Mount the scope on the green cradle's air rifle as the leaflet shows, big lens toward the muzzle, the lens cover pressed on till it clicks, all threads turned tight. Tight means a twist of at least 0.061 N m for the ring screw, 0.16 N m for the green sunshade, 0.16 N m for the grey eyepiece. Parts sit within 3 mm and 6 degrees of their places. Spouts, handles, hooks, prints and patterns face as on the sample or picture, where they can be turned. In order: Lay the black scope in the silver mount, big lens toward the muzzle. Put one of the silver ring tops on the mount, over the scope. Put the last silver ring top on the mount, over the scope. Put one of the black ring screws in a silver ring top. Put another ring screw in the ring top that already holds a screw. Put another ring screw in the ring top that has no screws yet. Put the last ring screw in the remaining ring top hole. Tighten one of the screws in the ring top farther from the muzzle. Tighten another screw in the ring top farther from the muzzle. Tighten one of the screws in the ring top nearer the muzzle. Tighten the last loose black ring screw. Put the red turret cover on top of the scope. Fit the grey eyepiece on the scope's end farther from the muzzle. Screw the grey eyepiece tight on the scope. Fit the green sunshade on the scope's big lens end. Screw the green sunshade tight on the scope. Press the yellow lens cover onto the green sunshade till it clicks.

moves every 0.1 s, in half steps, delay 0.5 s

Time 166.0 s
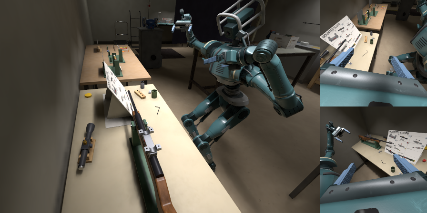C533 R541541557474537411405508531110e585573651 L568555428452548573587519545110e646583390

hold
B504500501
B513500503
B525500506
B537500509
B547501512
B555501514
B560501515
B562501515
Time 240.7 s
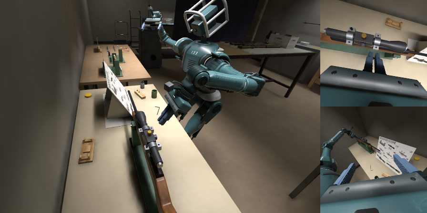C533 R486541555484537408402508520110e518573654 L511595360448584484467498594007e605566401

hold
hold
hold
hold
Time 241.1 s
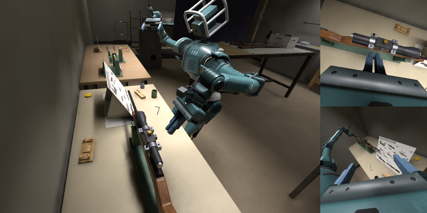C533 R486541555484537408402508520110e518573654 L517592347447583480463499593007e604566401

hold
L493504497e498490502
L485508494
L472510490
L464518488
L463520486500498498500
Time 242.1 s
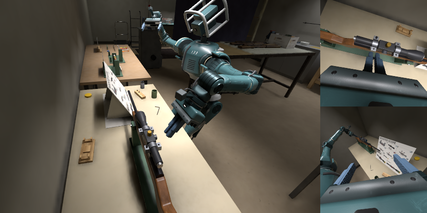C533 R486541555484537408402508520110e519573654 L513594345448583479462499593007e599563401

L500510500
L500510500
L502512500
L502516500
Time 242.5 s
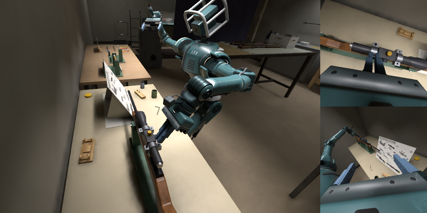C533 R486541555484537408402508520110e519573654 L507598342449583479462500592007e593562401

hold
hold
hold
hold
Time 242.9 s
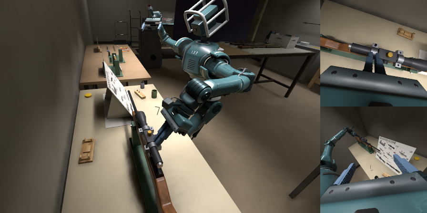C533 R486541556484537408402508520110e519573654 L506599342448582478462500592007e593562401

L502512498
L502506498
L500500498
L500494498
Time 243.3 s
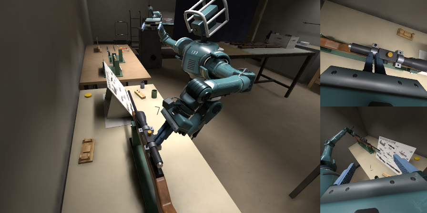C533 R486541556484537408402508520110e519573654 L506599342447582478462500592007e593562401

hold
L498498500
L498506500
L500510500
L500510500
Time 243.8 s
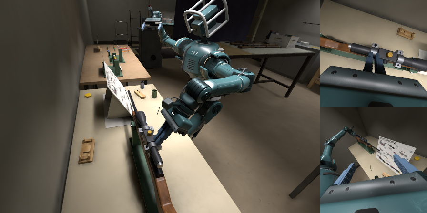C533 R486541555484537408402508520110e519573654 L506599342448583479462500592007e592562401

L500514500
hold
L502516500
hold
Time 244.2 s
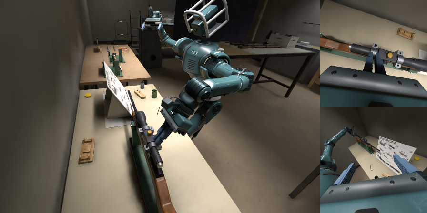C533 R486541555484537408402508520110e519573654 L506599342448583479462500592007e592562401

L502516498
hold
hold
L502512498
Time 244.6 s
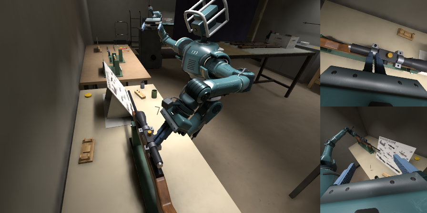C533 R486541556484537408402508520110e519573654 L506599342448582478462500592007e593562401

L502506498
L504498499
L504492499
L502494502
L502500502
L502508500
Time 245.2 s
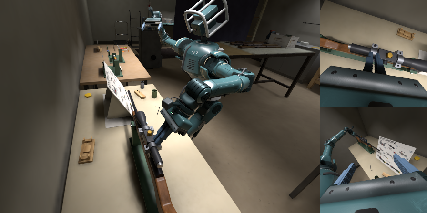C533 R486541556484537408402508520110e519573654 L506599342448582478462500592007e592562401

L500510500
L500510500
L500512500
L500514500
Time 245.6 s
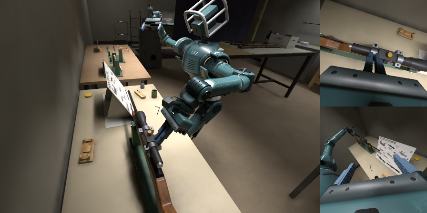C533 R486541555484537408402508520110e519573654 L506598342449583479462500592007e593562401

L500516500
hold
hold
hold
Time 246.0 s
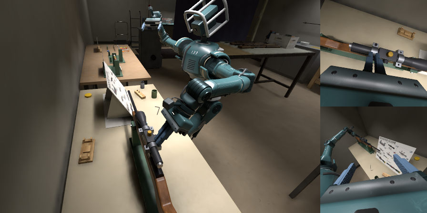C533 R486541556484537408402508520110e519573654 L507599342448582478461500592007e593563401

L500512500
L500506500
L498498500
L496492501
L496494501
L498502500
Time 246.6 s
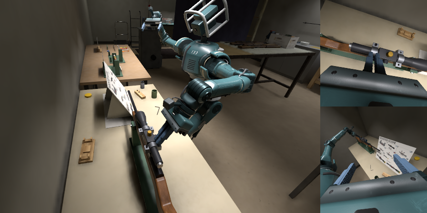C533 R486541556484537408402508520110e519573654 L507599342448582478461500592007e594563401

L498508500
L500510500
L500510500
L502512500
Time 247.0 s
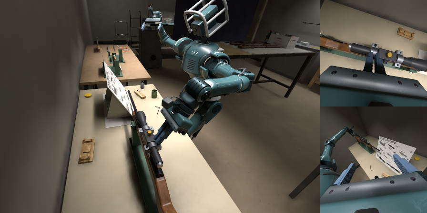C533 R486541555484537408402508520110e519573654 L506598342448583479462500592007e592562401

L502514500
L502516500
hold
hold
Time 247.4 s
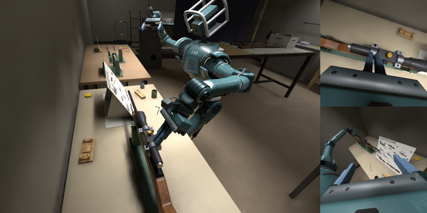C533 R486541556484537408402508520110e519573654 L506599342448583478462500592007e593563401

hold
L500512500
L502506500
L502500500
L502494502
hold
L500500500
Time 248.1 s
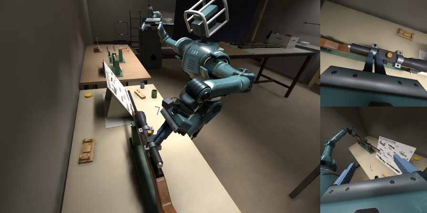C533 R486541556484537408402508520110e519573654 L506599342447582478462500592007e593563401

L500506500
L502510500
L502510500
L502512500
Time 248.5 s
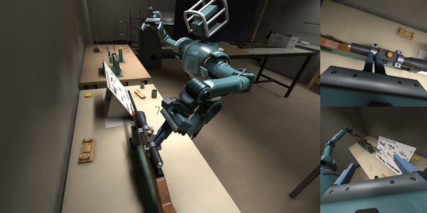C533 R486541555484537408402508520110e519573654 L506599343448583479462500592007e593562401

L500514500
L500516500
hold
hold
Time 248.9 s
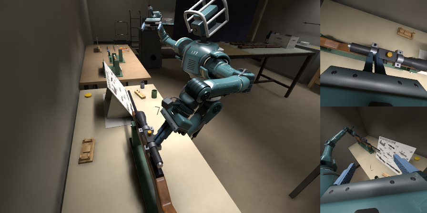C533 R486541555484537408402508520110e519573654 L506599343448583478462500592007e593563401

hold
L502512500
L502506498
L502498498
L501492496
L499494496
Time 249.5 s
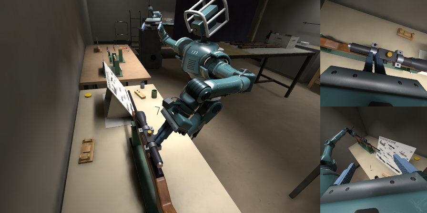C533 R487541556484537408402508520110e519573654 L506599343447582478461500592007e594563401

L500502498
L502508498
L502508498
L500508500
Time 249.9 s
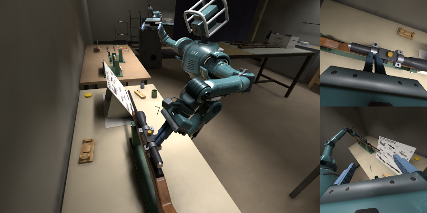C533 R486541555484537408402508520110e519573654 L506599342448583479462500592007e593563401

L500512500
L500514500
L500516500
hold
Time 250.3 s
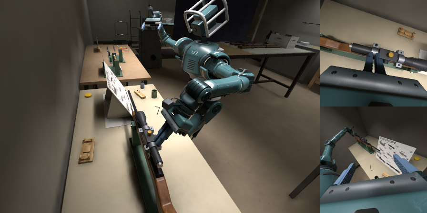C533 R486541555484537408402508520110e519573654 L507599342448583479462500592007e593563401

hold
hold
L500512500
L500506498
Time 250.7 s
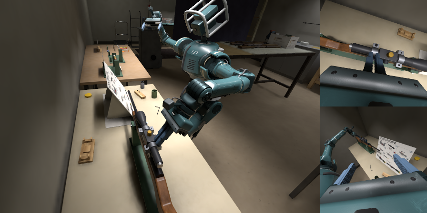C533 R487541556484537408402508520110e519573654 L507599342448582478462500592007e593563401

L500498498e494488503
L498492498
hold
L498502500
L498508500
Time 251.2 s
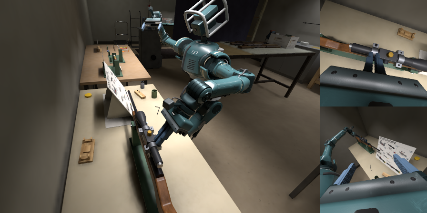C533 R486541556484537408402508520110e519573654 L506599342448582478462500592007e593563401

L500510500
L500510500
L500512500
L500514500
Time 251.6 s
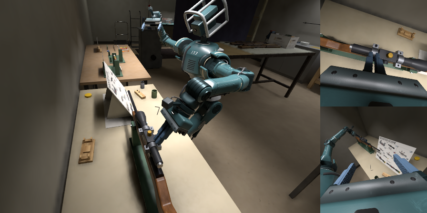C533 R486541555484537408402508520110e518574654 L506598342448583479462500592007e592561401

L502516500
hold
hold
hold
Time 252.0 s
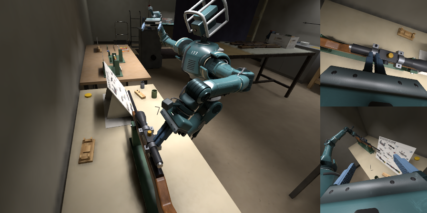C533 R486541556484537408402508520110e518573654 L506599342448582478462500592007e592562401

L500510500
L500504500502500498500
L502490500
L502474502500500500500
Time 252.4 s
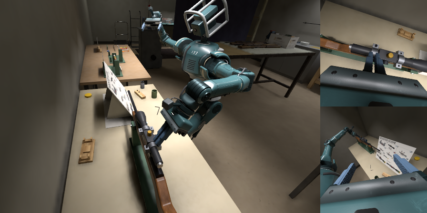C533 R486541556484537408402508520110e518573654 L506599342447582478462500592007e593562401

L500464502
L498464502
L500474500
L500484500
hold
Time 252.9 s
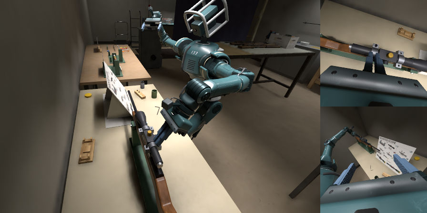C533 R486541555484537408402508520110e518574654 L506598342448583478462500592007e592561401

L500498500
hold
hold
L500508500
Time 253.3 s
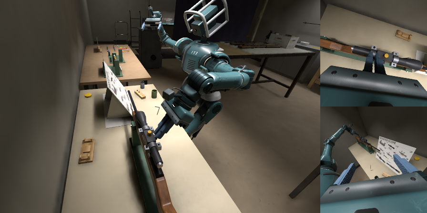C533 R486541555484537408402508520110e518573654 L506591342448583478462500592007e591559402

L502516500
L502528500
L502534500
L502528500
L502520500
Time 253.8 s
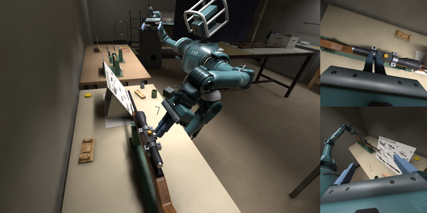C533 R486541555484537408402508520110e518573654 L506591342448583478462500592007e591559402

L500514500
L500512500
L500510500
L500510500
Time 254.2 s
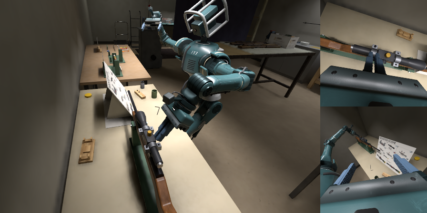C533 R486541555484537408402508520110e518573654 L507597342448583478462500592007e593562401

L500512500
hold
L500514500
hold
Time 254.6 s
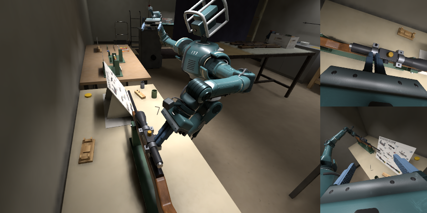C533 R486541555484537408402508520110e518573654 L507599342448582478462500592007e594563401

hold
L500510500
L500506500
L500504498
hold
L499504496
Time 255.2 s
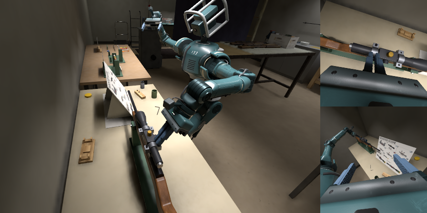C533 R486541556484537408402508520110e518573654 L507599342447582477461501592007e594563401

hold
L499504496
hold
hold
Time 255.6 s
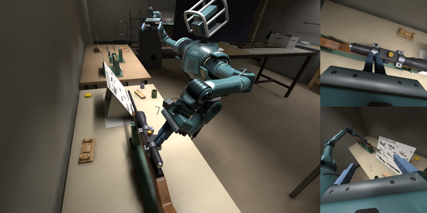C533 R486541555484537408402508520110e518573654 L507599342448582478462500592007e593563401

L502498498
L500494498
L500496500
L500502502
L500506500
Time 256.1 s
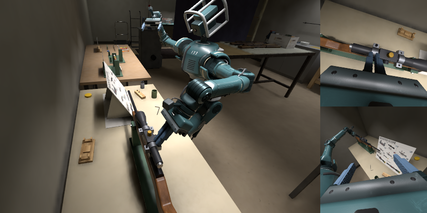C533 R486541555484537408402508520110e518573654 L506599342448582478462500592007e593563401

L500508498
L500506500
hold
hold
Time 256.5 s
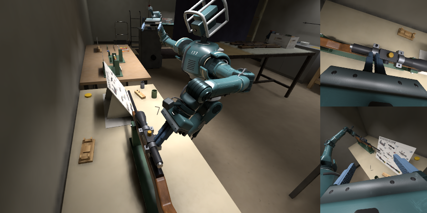C533 R486541555484537408402508520110e518573654 L507599342448583478462500592007e593562401

L500500502
L499496504
hold
L498500502
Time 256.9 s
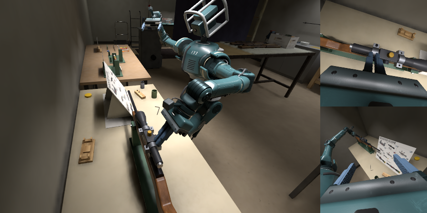C533 R486541555484537408402508520110e518573654 L507599341448582478462500592007e593563401

L500506500
L502508500
hold
L500502500
hold
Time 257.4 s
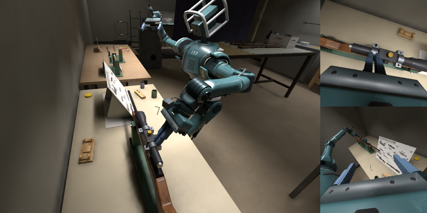C533 R486541555484537408402508520110e518573654 L506599342448583478462500592007e593563401

hold
hold
L500502500
L500504500
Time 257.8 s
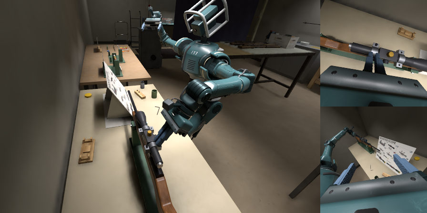C533 R486541555484537408402508520110e518573654 L507600342448583478462500592007e593563401

L500504500
L500506500
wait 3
L498506500500500500510
L498506500500500500507
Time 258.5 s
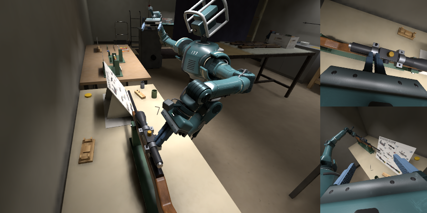C533 R486541555484537408402508520110e518573654 L507600342448582478462500592007e594563401

hold
hold
hold
hold
L502498500
